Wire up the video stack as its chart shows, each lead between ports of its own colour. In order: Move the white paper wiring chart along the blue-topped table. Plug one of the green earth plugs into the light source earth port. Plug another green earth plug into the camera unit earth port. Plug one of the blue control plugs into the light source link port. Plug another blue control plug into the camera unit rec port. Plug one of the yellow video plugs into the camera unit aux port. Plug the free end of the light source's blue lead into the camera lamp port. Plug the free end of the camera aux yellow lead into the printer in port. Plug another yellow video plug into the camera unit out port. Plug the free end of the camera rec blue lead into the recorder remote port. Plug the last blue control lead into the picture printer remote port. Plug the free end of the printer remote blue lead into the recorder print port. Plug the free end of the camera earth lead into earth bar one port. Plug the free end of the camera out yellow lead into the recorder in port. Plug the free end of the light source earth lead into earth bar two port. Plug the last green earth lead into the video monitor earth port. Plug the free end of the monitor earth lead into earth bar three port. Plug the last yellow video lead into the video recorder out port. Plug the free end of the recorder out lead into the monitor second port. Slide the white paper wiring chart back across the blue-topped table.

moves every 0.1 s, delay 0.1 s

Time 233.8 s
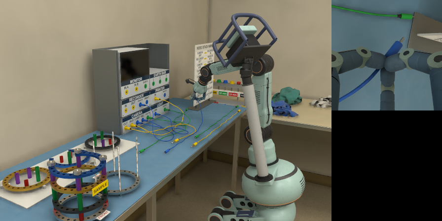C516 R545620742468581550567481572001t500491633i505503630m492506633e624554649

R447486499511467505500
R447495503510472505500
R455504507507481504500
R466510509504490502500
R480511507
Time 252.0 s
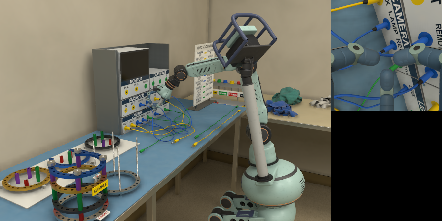C516 R482615672438577512478468592020t500482633i515509632m485509633e607557664

R495515435501467493500
R494516435500466494500
R494515435499466496500
R494515435498466498500
R494516435497466499500
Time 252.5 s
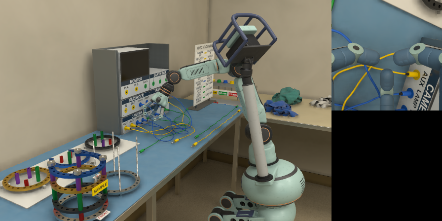C516 R480623636451585480426471561020t500482633i515509632m485509633e596560661

R494518436496466500500
R494523442496470502500
R494527451495476503500
R495528467496486502500
R496526483498494501500
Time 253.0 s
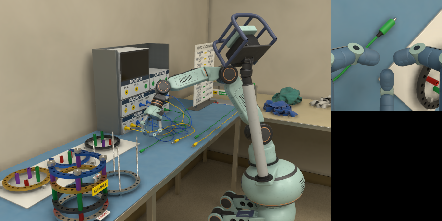C516 R478634602469582452405472513020t500482633i515509632m485509633e580568654

R498516494
R499505499
hold
hold
R497506496
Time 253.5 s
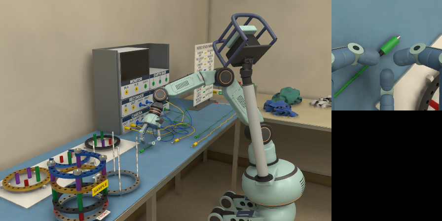C516 R477641598471581449405471508020t500482633i515509632m485509633e576571653

R494511491
R494513491
R496513494
R498512497
R499511498
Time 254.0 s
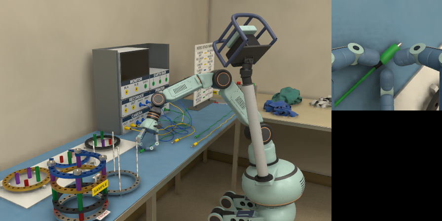C516 R474647594471581449405471508020t500482633i515509632m485509633e572573651

R500506500
R500505500500499500500
Rm499499500
hold
Rt500505500i496498500m503496500
hold
Ri496498500
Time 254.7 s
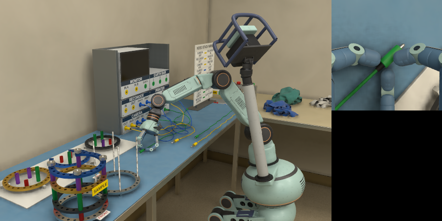C516 R474648594471581449405471508018t500483632i515508632m486510632e572574651

Rt500504500i496498500m503496500
Rt500499500i500499500m503497500
Rt500499500i499499500m500499500
Rt500502498i496497497m503497497
Rt500503498i495497497m504497497
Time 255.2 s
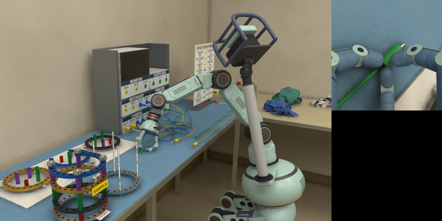C516 R474648595471581449405471508012t500487632i512507633m489507633e572574651

hold
R500503498i497499499
R500502498t500503499i499500501
R500501499
R500500499
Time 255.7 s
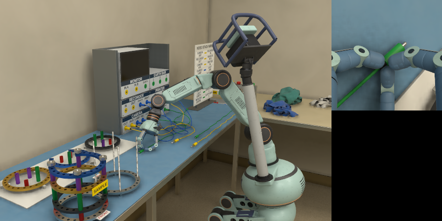C516 R474648594471581449405471508007t500488631i509506630m490507632e572574651

R500499499
R500498499i499499500m502497497
R500494500t500504498i497498500m504496497
R500489500
R499482500
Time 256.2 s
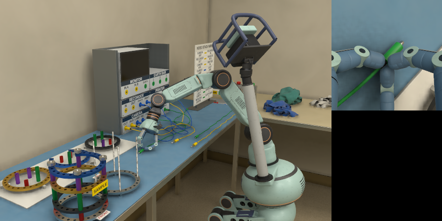C516 R474646594471581449405471508006t500489632i508505631m491506631e572573651

R499478500t500504498i496498497m505497497
R500484500
hold
hold
hold
R503494513501505499500t500506497i496497498m508494495
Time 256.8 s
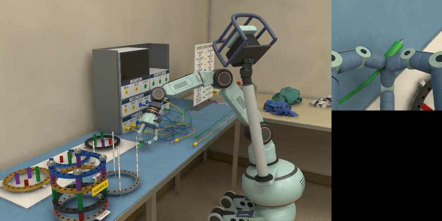C516 R474639594471581449405471508002t500490632i506504629m491506632e574572651

R507486527501510499500t500507496i495497497m509494494
R511479541502515498500i494496496m509493493
R513476550502518498500t500508495m510493492
R514475554502520499500t500509494i492495495m511492491
R514474555502521499500t500510493i491495493m513491489
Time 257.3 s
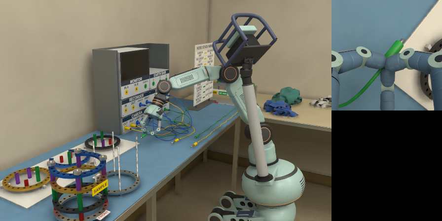C516 R478631611463583457408473527002t500490632i505503629m492506632e585565657

R514474554501522500500t500511492i490494492m514490488
R514473555501523501500
R514473555501523501500
R514474555501523502500i490494492
R514474555501523503500
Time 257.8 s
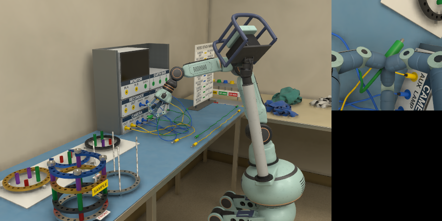C516 R485616642449583477427472562001t500491633i505503630m492506633e604558663

R514474554501523504500
R513474554501524504500
R513474555500524505500
R513475555500524506500
R513475554501524506500
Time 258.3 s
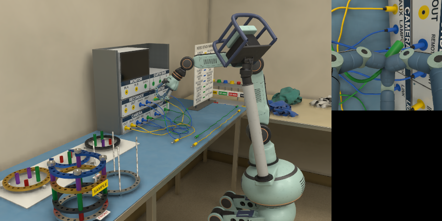C516 R493602673437578502463468587001t500491633i505503630m492506633e618555663

R512475554501524506500
R510476555501524507500
R502484553501521507500
R492494546501517505500
R485504534501510503500
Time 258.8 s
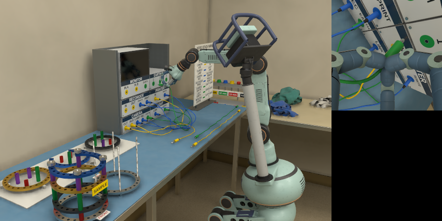C516 R498589704435570530507467594001t500491633i505503630m492506633e622554660

R483509520501504502500
R489507509t500510493i492495494m512491490
Rt500508495i494496496m510493492
hold
Ri493496495
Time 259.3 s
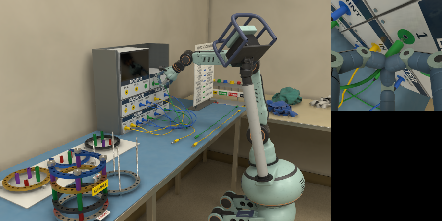C516 R493591714436568537517466593001t500491633i505503630m492506633e614556662

Rm511492491
hold
hold
R499498499500501499500
R499496499499501499500
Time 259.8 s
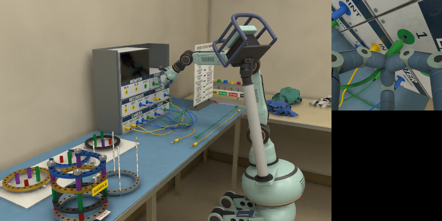C516 R493591714436568537518466592001t500491633i505503630m492506633e614555662

R498498500
R498500502
R497502503
R497504504
R497503504
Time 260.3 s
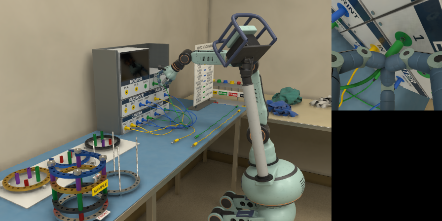C516 R491591715437568537518467593001t500491633i505503630m492506633e612556663

R498500502
R498499501t500509494
Rt500510492i491495493m513491489
Rt500511492i490494492m514490488
Rt500512491m515490487
hold
R497500502
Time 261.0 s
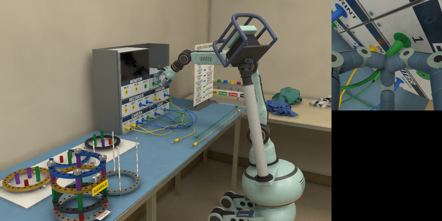C516 R491591715437568537518467593001t500491633i505503630m492506633e611556663

R494500504
R492501505
R491501505
R490501506
R490500507
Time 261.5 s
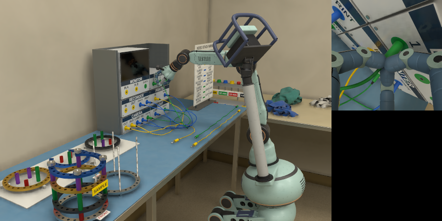C516 R489591716437569536518467593001t500490633i504503630m491506633e609557664

hold
R491501506
R495501503
R498501501
R501501500
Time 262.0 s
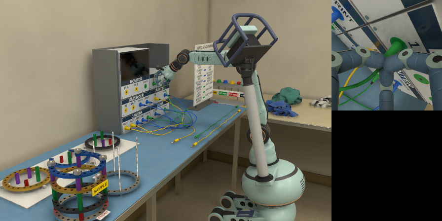C516 R489591716437569536518467593001t500490633i504502629m491505633e609557664

R503501499
R503501499
hold
Ri489493491
hold
hold
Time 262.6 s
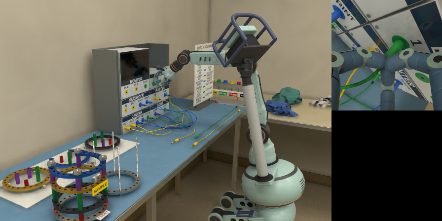C516 R490591716437568537518467593000t500491633i505503630m492506634e610556663

hold
hold
hold
Rt500509494i493496495m511492491
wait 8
R501499500
R502497499t500505495i497498496m507494493
R507489494500499499500t500497498i505502500m499499497
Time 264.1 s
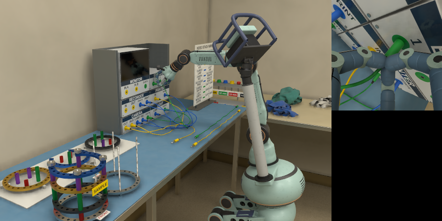C516 R490591716437568537518467593001t500491633i505503631m492506634e611556663

R513483487500497498500t500492500i510505502m493502499
R517495472501489495500t500491501m492503500
R518515457501479492500t500494501i507504502
R518526449501474491500
R519529447501472491500
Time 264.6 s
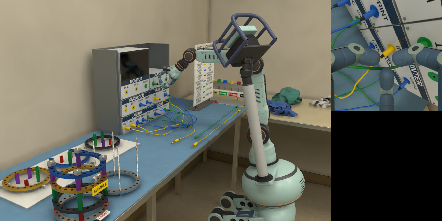C516 R498592701437573524495465593019t500482633i515508633m485508633e619555661

R519532446501470491500
R518532446500470492500
R518532446499470494500
R518531447499470495500
R518532446499469496500
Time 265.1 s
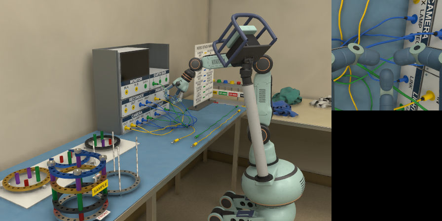C516 R508609671443581492442466575020t500482633i516509633m484509633e629554660

R518533445498469498500
R518533446497470499500
R517533448496471499500
R514536453496474499500
R509538461496480500500
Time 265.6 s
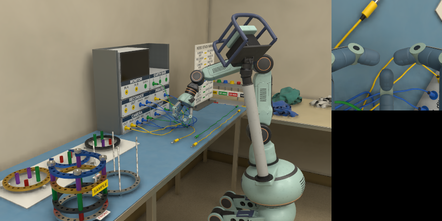C516 R518627641458582462411470534020t500482633i516509633m484509633e629554663

R504535474497487500500
R500528486
R500516494
R500506498500499500500
hold
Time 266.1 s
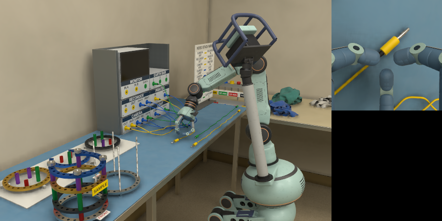C516 R520641631465581453407471520020t500482633i516509633m484509633e621555664

hold
R497505496
R493510493
R492512493
R495512494
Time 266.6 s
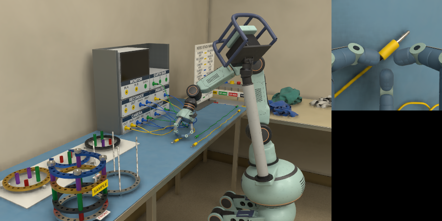C516 R517644629465581453406471519020t500482633i516509633m484509633e618555664

R498511497500501500500
R500510499
R500506500
hold
hold
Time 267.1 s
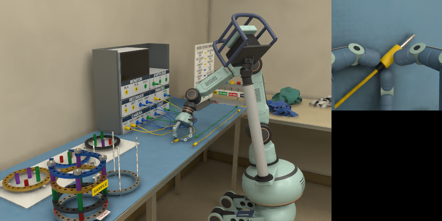C516 R517648628464581454407471520020t500483633i516509633m485509632e615556664

Rt500506500i495498500m504497500
hold
Ri495497500m504497500
Rt500499500i500499500
Rt500502498i496497497m503498497
Rt500504497i494496496m504497496
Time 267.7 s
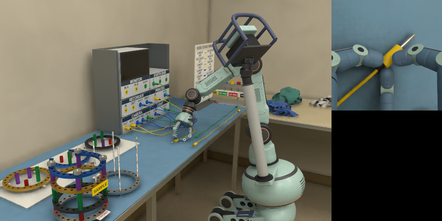C516 R517648628464581454407470520013t500487633i513508633m488508633e615556664

Rt500504498i494497497
R500501499i497498499
R500500499i499499500
R500499500i500500501
R500499500i499500501
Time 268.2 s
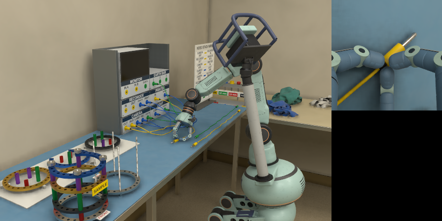C516 R517648628464581453407470520008t500489632i510506630m490507631e615556664

R500498500t500503498i498499500m503497498
R500495500i497499500m504497498
R500492500t500504498
R500486500m504497498
R499478500
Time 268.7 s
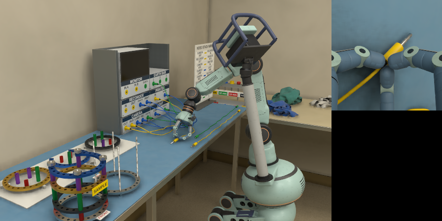C516 R517646628464581454407471520006t500489632i509505631m490506631e616555664

R500480500i497498497m505497497
R500490500
hold
hold
R491495503501505497500t500504498i498498500m505496497
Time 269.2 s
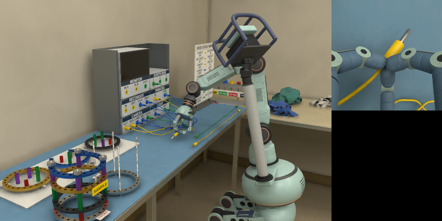C516 R517639628464581454407471520003t500490631i506504629m492506631e619555664

R482489506503512494500i498499500m504496497
R474484508505519493500i497498499m505495496
R470481510506524493500t500506497i496497498m507494495
R466479511506528495500t500507495i494497496m509493493
R465479511506532498500t500508495i493496495m510493492
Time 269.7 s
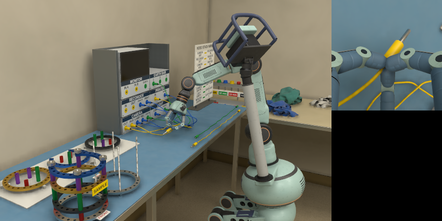C516 R506632632463587468412478542002t500490632i505503629m492506632e613556664

R466479510506533502500t500510493i492495493m512492490
R466478510505535505500t500511493i491494493m513491489
R467480511503536509500
R468481511502535512500i490494493
R468482510501533515500t500511492i490494492m514490488
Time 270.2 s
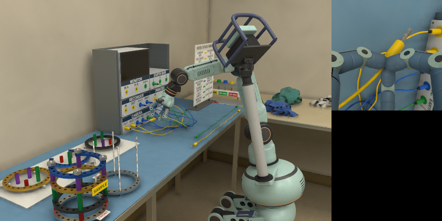C516 R487621639450587504455470584001t500491632i505503630m492507632e601559661

R467485510500531517500
R465492513499527518500
R464500516499522516500
R469507515499513511500
R477511512500505505500
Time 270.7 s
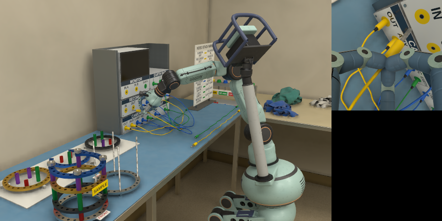C516 R468614647438571534514468594001t500491633i505503630m492507633e588563655

R489508508
Rt500508495i494496496m510492492
R500500501500500501500
R500500500
Ri493496495
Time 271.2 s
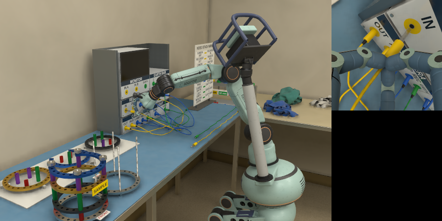C516 R462616650436567537520469593001t500491633i505503630m492507633e584566654

hold
R500499499500501499500
R499498499
R498499499
R497499501500501500500
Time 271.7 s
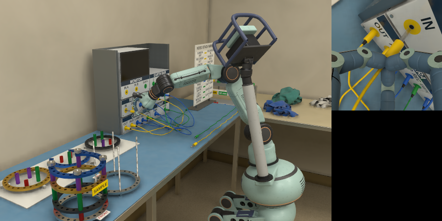C516 R461616650437568537521469593001t500491633i505503630m492507633e583566654

R497502504
R497505505
R495503505
R494499503
R496499501
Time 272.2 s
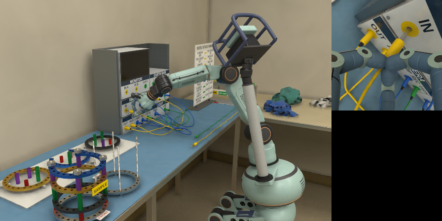C516 R459617652437568538521469592001t500491633i505503630m492506633e582567654

hold
hold
R497499502499500499500
R494499503
R492499504t500509493i492495494m511492490
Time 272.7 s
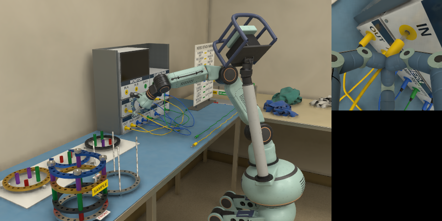C516 R458617652438569537521469593001t500491633i505503630m492506633e580568653

R491500506500501499500t500510492i491494493m513491489
R491501506t500511492i490494492m514490488
R491500506t500512491i489493491m515490487
R489501507t500512492
R489502508
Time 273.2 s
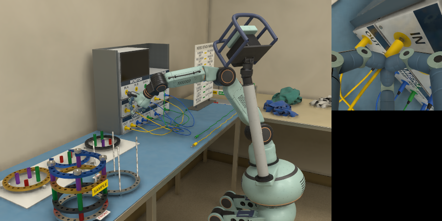C516 R455616654439570537521469593001t500491633i505503630m491506633e577570653

R490501507
R489501507500500501500
R489501508
R491501507
R495502505
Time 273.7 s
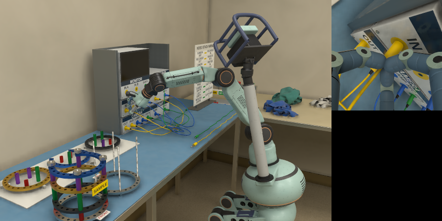C516 R453616654438570537521469593001t500490632i503503629m490506633e575571653

R499502502
R501502501
R503502500
R503501500
R502501500
